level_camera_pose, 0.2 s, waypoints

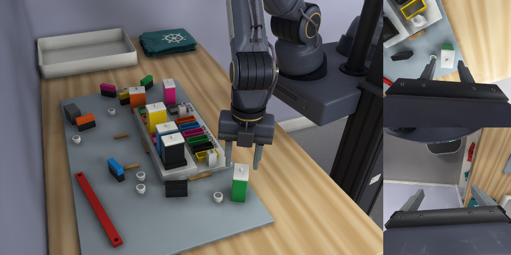R 328 262 1291, 0 100 0, -87 0 -50, 110. L 113 527 588, 0 100 0, 99 0 -16, 50. Base. Camera 644, 0 59 81, 100 0 0
R582565573500600500413500450110 L528632397500600500599500484050 B500500500

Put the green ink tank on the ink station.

L528637397500600500599500484050
